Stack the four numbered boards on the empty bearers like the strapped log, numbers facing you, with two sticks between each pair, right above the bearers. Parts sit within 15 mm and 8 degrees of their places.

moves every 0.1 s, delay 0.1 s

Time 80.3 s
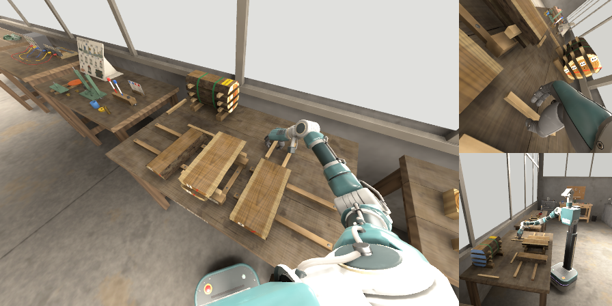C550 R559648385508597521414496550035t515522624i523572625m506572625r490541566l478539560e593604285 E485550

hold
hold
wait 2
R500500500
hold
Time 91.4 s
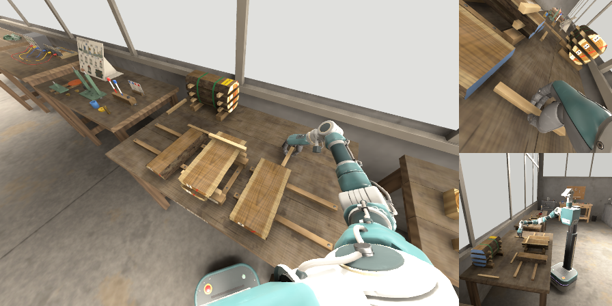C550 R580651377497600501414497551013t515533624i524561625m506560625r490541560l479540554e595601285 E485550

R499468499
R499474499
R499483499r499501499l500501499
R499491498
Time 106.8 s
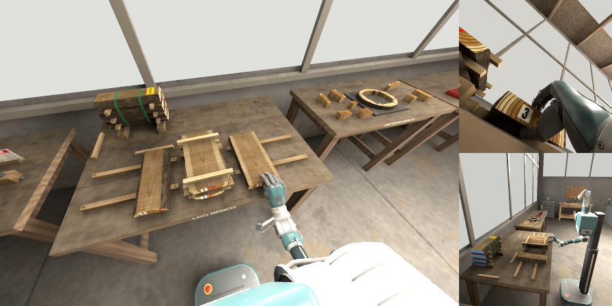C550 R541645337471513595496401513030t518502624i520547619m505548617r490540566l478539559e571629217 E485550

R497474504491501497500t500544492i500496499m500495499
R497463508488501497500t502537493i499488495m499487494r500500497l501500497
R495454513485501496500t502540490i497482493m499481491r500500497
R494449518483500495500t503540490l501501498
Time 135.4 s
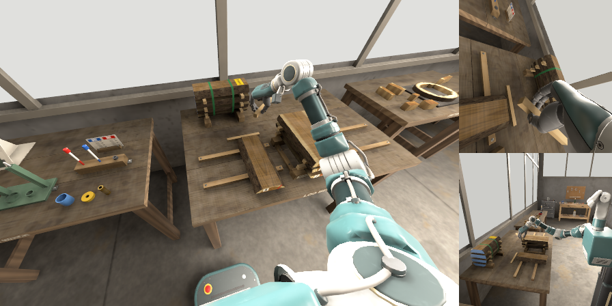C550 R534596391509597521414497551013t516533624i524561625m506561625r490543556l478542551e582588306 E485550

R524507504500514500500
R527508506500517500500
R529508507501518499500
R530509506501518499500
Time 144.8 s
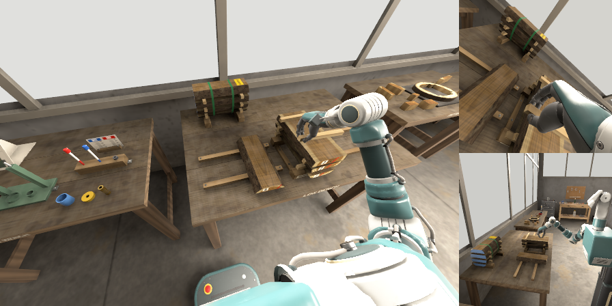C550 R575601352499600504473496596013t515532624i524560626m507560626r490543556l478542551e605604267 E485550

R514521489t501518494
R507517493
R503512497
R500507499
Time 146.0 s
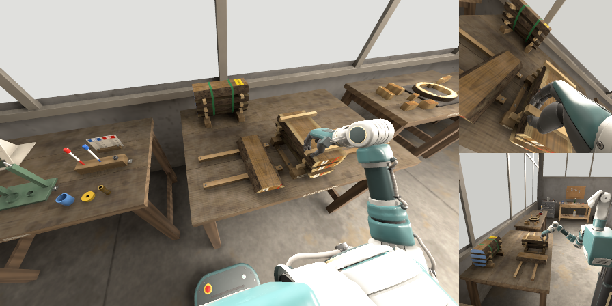C550 R583614347499600503472496596016t515529624i524561626m507561626r490543556l478542551e603610255 E485550

Rt500498500i500503500m500503500
R499498499t500492500i500509500m500509500r500498504l500499503
Rt500491500i500509500m500509500r500499503
R499496499t500494500r500498506l501498506
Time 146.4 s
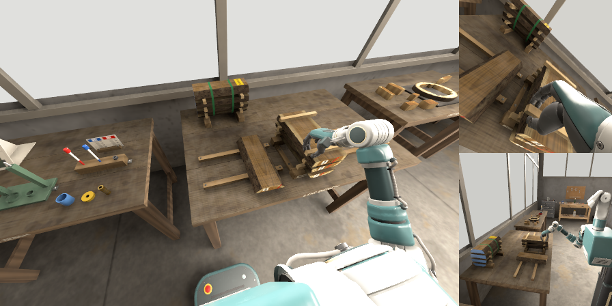C550 R583614347499600504472496596028t515524624i524568626m506568626r490542558l478541553e603610255 E485550

R499494499t500499500r500500504l500499503
R499489498m500501499r500500504l500500503
R499485498r500500502l500500502
R500486498r500500502
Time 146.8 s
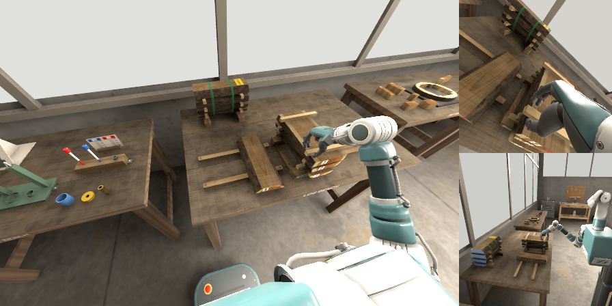C550 R583611347499600504472496596035t515521624i524572626m507572625r490541563l478540557e604609256 E485550

R500490499r500500502l501500501
R499492499l501500501
R499491499r500499501
R499491498r500499501l500499501
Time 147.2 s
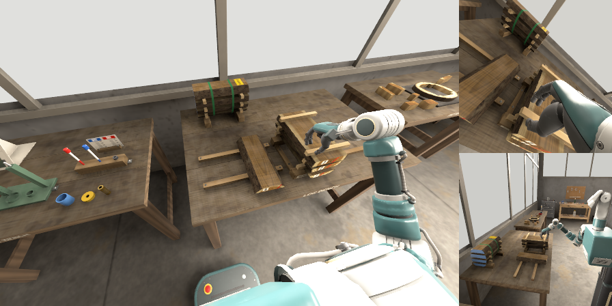C550 R583606347499600503472496596035t515522624i524572626m507572625r490541565l479540559e605607258 E485550

R499493498
R499496498
hold
hold
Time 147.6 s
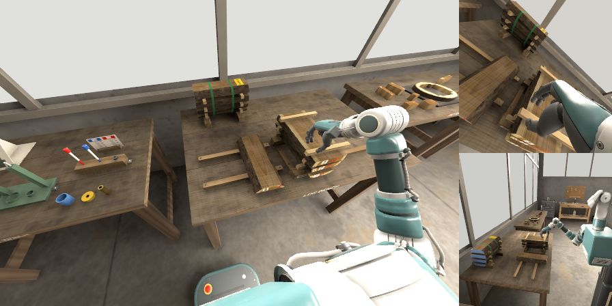C550 R583604347499600504472496596035t515522624i524572626m507572625r490540566l478539560e606606259 E485550

hold
hold
R499500499
hold
R500500499
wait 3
B496499501
B486497501
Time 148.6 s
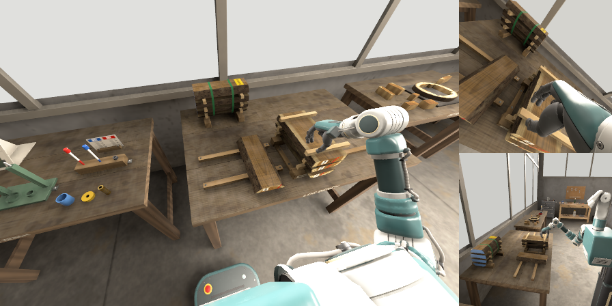C550 R583604347499600504472496596035t515522624i524572626m507572625r490540566l478539560e606606259 E485550

B476496501
B474496501
B484497501
hold
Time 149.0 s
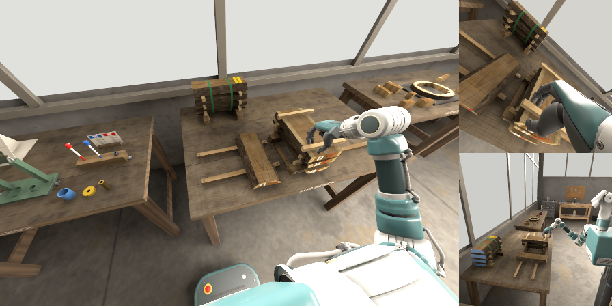C550 R583604346499600504472496596035t515522624i524572626m507572625r490540566l478539560e606606259 E485550

hold
hold
hold
hold
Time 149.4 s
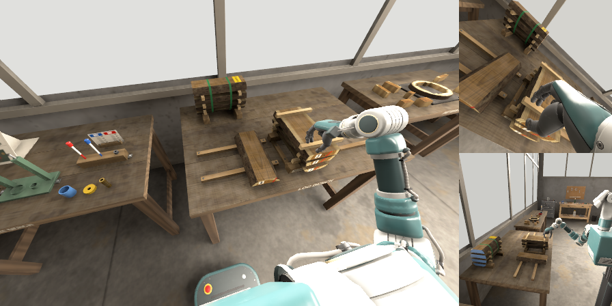C550 R583604347499600503472497596035t515522624i524572626m507572625r490540566l478539560e606606259 E485550

hold
hold
hold
hold
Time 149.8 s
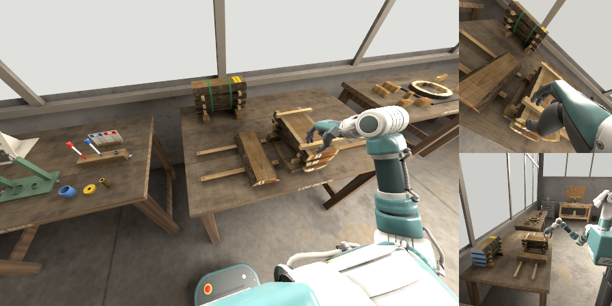C550 R583604347499600504472496596035t515522624i524572626m507572625r490540566l478539560e606606259 E485550

R497500500502501500500t500499500i500502499m500501500
R494502501504503500500t500493500i500507499m500507500
R489505502507506501500t500487500i500512500m500512500
R484506504510508501500t500484500i500516500m500516500
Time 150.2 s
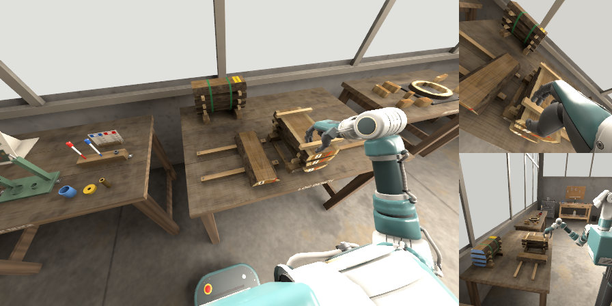C550 R582605348499600506474494596040t515520624i524575625m507575625r490540566l478539560e605607258 E485550

R481508505512509501500t500483500i500517500m500517500
R479509505514510502500t500487500i500512500m500513500
R478511503516510502500
R477511501517510501500i500502500m500502500
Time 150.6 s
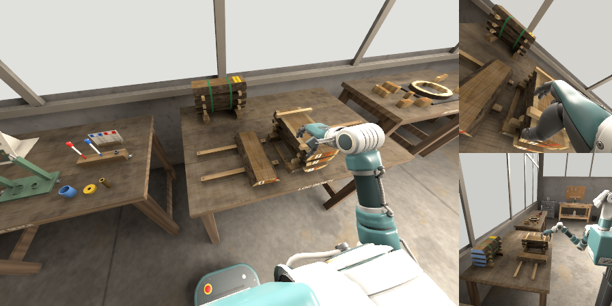C550 R575609351499597523487477596081t515499625i524595625m507595625r490540566l478539560e597617253 E485550

R477512498517508501500
R477513494518506500500
R478513490518504500500
R479513486518502500500
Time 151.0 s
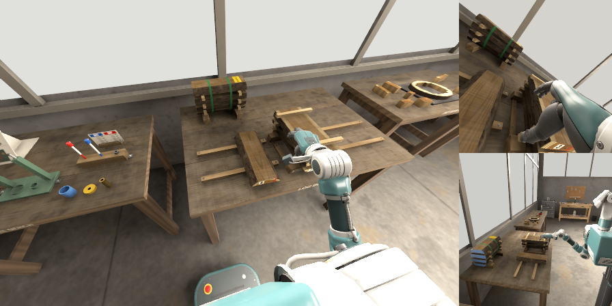C550 R566614351501588547500453588085t515496624i524597625m507597625r490540566l478539560e581629240 E485550

R481514482519500500500e469503446
R481514478519498500500e476495444
R483514475518496500500
R485515472518494500500
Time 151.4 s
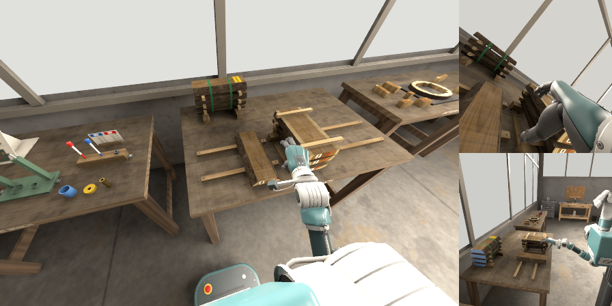C550 R558619345501572569501431572085t515496624i524597625m507597625r490540566l478539560e566631217 E485550

R487514470517492501500
R488513468517490502500
R490513468516489502500
R491515469516489502500
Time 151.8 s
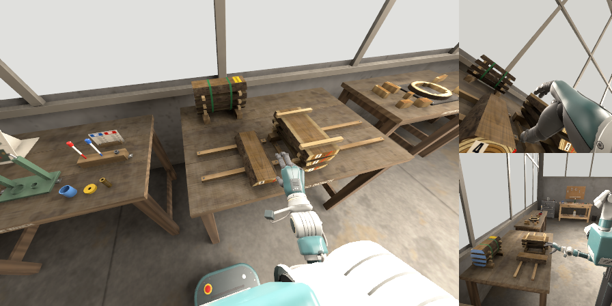C550 R552625333492552585495415552085t515497625i524597625m507597625r490540566l478539560e567622198 E485550

R492517475516491503500
R494520482516493503500
R495522491515495503500e506506513
R497521497514497503500e507510520
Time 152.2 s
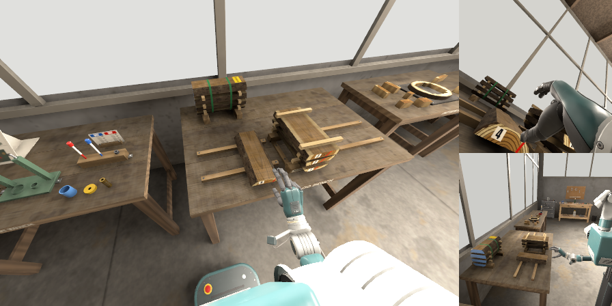C550 R549632322479530593494405530085t515496624i524597625m507597625r490540566l478539560e572617193 E485550

R498516501510499502500e506509518
R498510502506500501500e505507513
R498504501
R499501500501500500500
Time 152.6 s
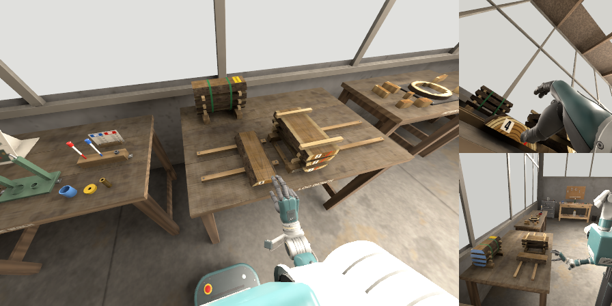C550 R548638321476515596497401514085t515496624i524597625m507597625r490540566l478539560e574621200 E485550

hold
hold
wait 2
R499500501
R500500502
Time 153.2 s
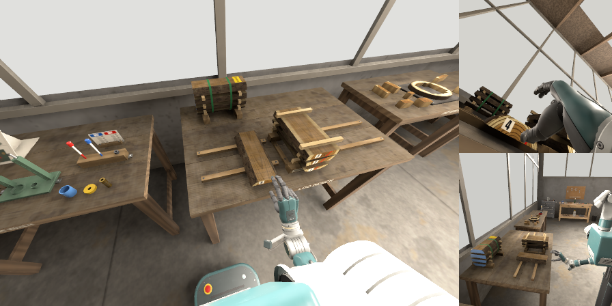C550 R548639321476514596497401513085t515496624i524597625m507597625r490540566l478539560e574621201 E485550

hold
hold
hold
R498503503
R496507508
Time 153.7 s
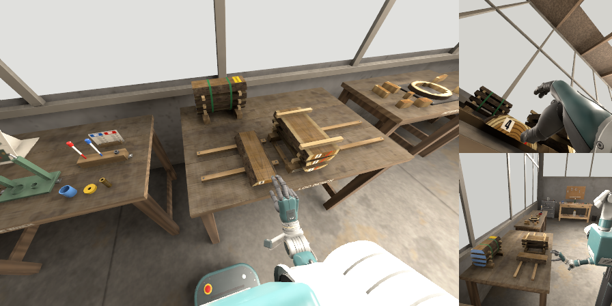C550 R549639322476514596497401514085t515496624i524597625m507597625r490540566l478539560e574621201 E485550

R495511514
R494513517
R494510519
R495505518
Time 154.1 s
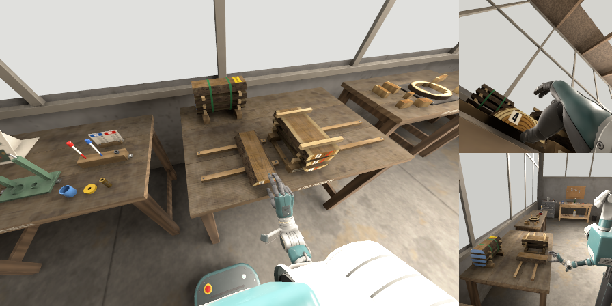C550 R547644328476514596497401513085t515496624i524597625m507597625r490540566l478539560e572625207 E485550

R496501517
R496500515
R495500514
R495500514
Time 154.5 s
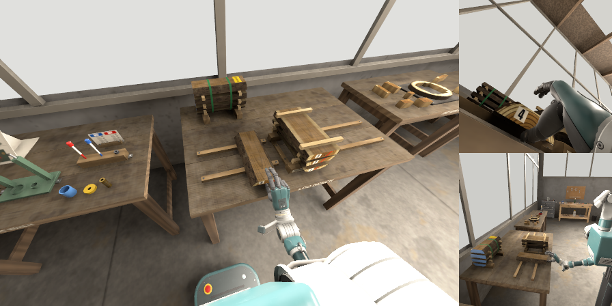C550 R545644335476514596497401513085t515497625i524597625m507597625r490540566l478539560e571628213 E485550

R496500511
R498500508
hold
hold
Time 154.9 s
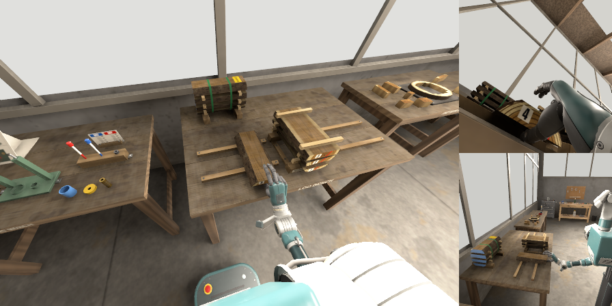C550 R544644339476514596497401514085t515497625i524597625m507597625r490540566l478539560e570630217 E485550

R499499501
hold
Ri497493500m497493500
Ri497484501m497486500
Ri500488502m497491503
Rt500504500i502484500m499486499
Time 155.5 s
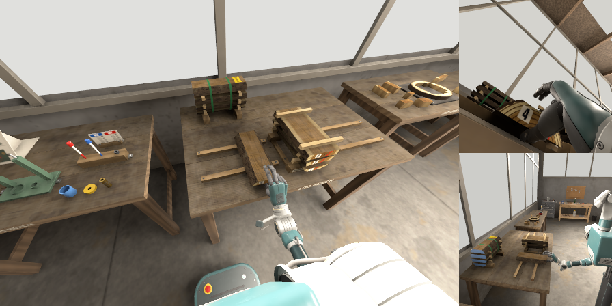C550 R544644340476514596497401514075t515497624i521586626m504587625r490540566l478539560e570630218 E485550

Rt502516500i501484499m500485497
Ri499484498m500485497
Ri499485497m500488498
Rt501510500i499486496m501489498
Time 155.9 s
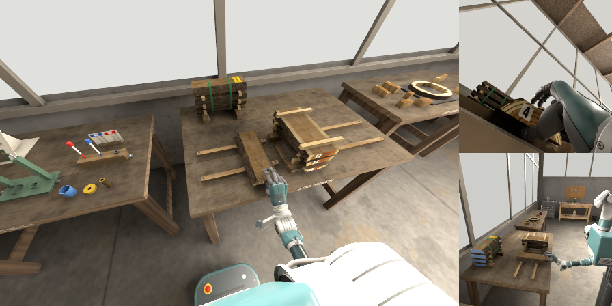C550 R544645339476514596497401514048t517506624i522566625m503570624r490540566l478539560e570630217 E485550

Rt501510499i499487496m501489497
Rt502511499i499489497m501489497
Rt502511499i499490497m500489497
Ri499489496m500490497
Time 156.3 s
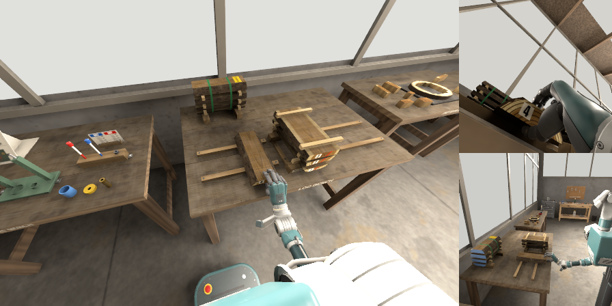C550 R544644340476514596497401514032t517507624i521553622m504555620r490540566l478539560e570630217 E485550

Ri499487494m501490496
Rt501512499i499486493m501489494
Rm501488493
Ri495487493m500488491
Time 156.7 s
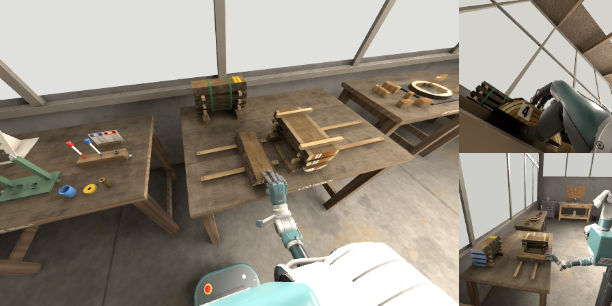C550 R544644340476513596497401513030t519505624i526550621m506550620r490540566l478539560e570630218 E485550

R498500498m500488491
hold
hold
hold
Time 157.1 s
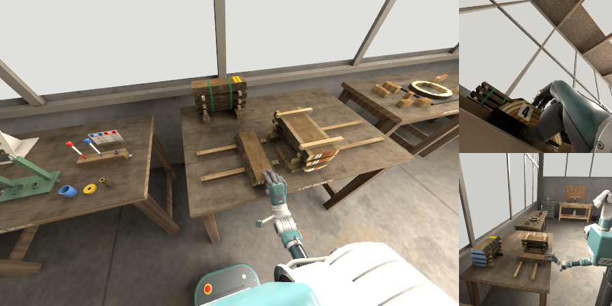C550 R544644339476513596497401513030t518505624i521550621m504550619r490540566l478539560e570630218 E485550

R499493500497500499500t497513500i502506502m502508505
R498485502494500499500t498528497i501501501m501502503r500500498l501501498
R497474505491500498500t500541492i499493497m501495498r500500497
R496465508488500497500t502541490i497485493m500486492r500500497l501500497
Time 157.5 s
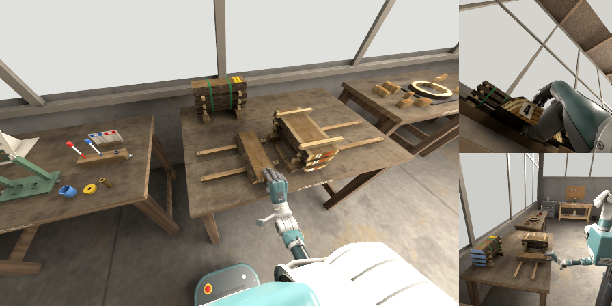C550 R543641340476518595496402518030t517510624i523555624m506555623r490540565l479539558e570629216 E485550

R496455513485501497500t503542490i497481492m499482491r500500497l501500498
R496450518483501496500r500500497l500500498
R495449522482500496500t504542489m497482490r500500497l500500498
R494451526482500496500r500500497l500500498
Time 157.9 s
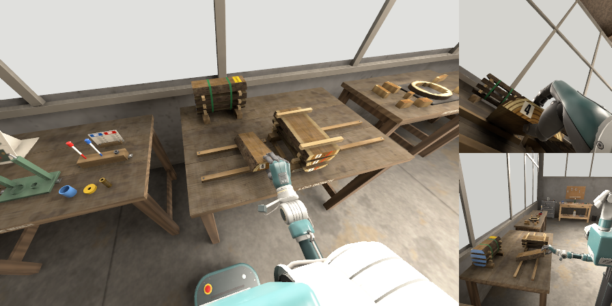C550 R541623347478542588490409541029t516511624i521554624m506554624r490540561l479540555e574627214 E485550

R492452530482501496500
R492454534482501496500t505542489r500501497l500501498
R491458537482501496500
R491461540483501496500
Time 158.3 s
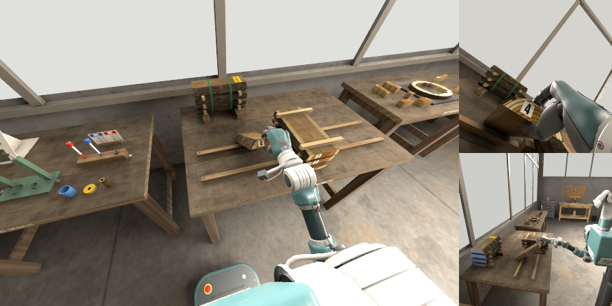C550 R538604360482566573484425564029t516511624i521554624m505554624r490541558l479540553e576631236 E485550

R491465543483501496500t506542489m500482488r499501499l500501498
R491468545482501496500
R491471547482501496500
R490473549483501496500i498481491m500482488r500502499
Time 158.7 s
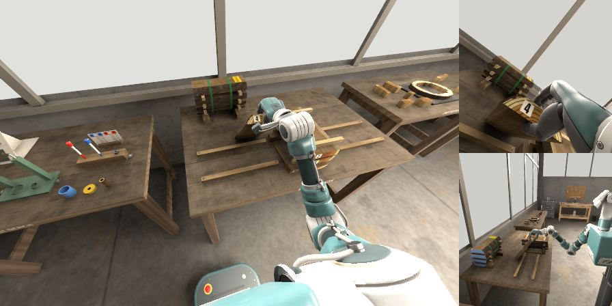C550 R533592378487585551480447582029t518511624i521555625m505554624r490542557l478541551e576622276 E485550

R489477550483501496500
R489479549484501496500
R489475542487500497500
R490468532490500498500
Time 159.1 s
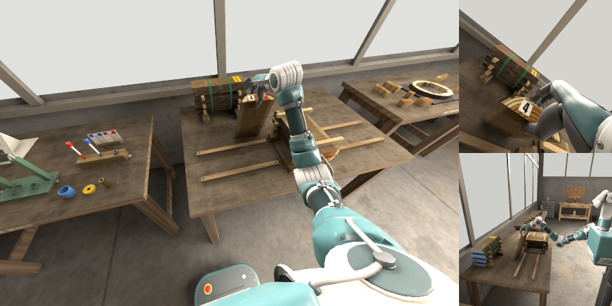C551 R529584398494596527478473594028t521510625i527554625m505553623r490543556l478541551e566601304 E485550

R493456519494500499500
R495445508498499500500
R496440501501499500500t501544488i491481489
R497439497
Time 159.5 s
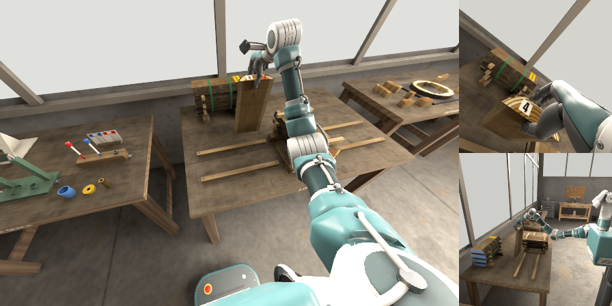C551 R526567405495598517476482595029t521510625i528554625m505553623r490543556l478541551e558582317 E485550

R498439496501499500500
R498440496501498500500
R498446496
R498453496
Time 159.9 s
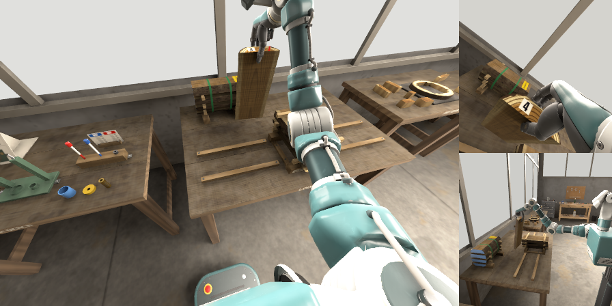C551 R526543405495598518474481595028t522510625i525555625m505553623r490543556l478541551e554564322 E485550

R498465496t499543489i494479489m499483488
R498476497501499500500
R499488498
hold
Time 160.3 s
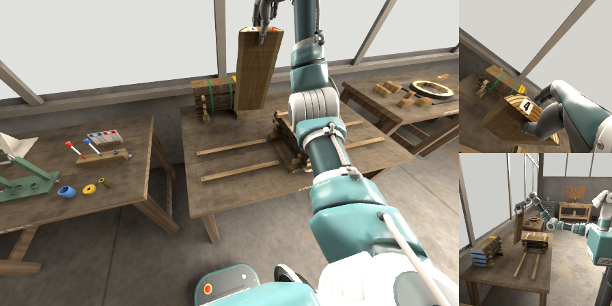C551 R525531404495598518473481594028t522511625i523555625m506553622r490543556l478541551e551552323 E485550

R499496497
hold
hold
hold
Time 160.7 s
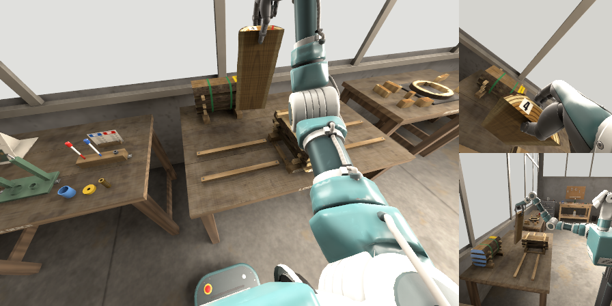C551 R525531404495598518473481594028t522510625i522555625m507552622r490543556l478541551e551552323 E485550

R499496496
Rt497543489m498483488
R499495496
hold
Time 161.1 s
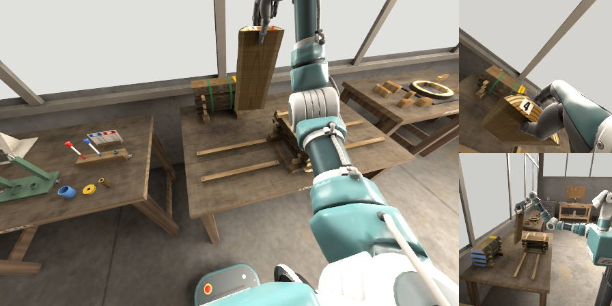C551 R525531404495598518473481594028t522510625i522555625m506553622r490543556l478541551e551552323 E485550

hold
R499496497
B500499500
B500493500
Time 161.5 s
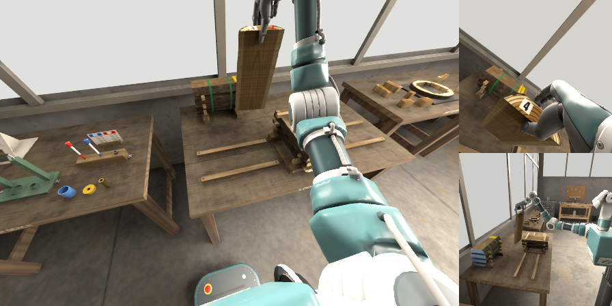C551 R525531404495598518473481594028t522510625i522555625m506552622r490543556l478541551e551552323 E485550

B500485500
B500476500
Rt496543489m499482487 B500469500
B499462500
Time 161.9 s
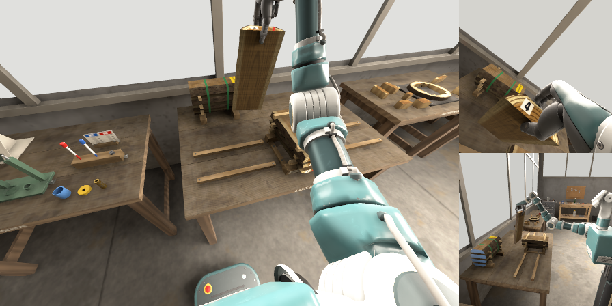C551 R526531404495598518473481594028t522510625i522555624m506553622r490543556l478541551e551552323 E485550

B499457500
B499454500
B500452500
B500452500
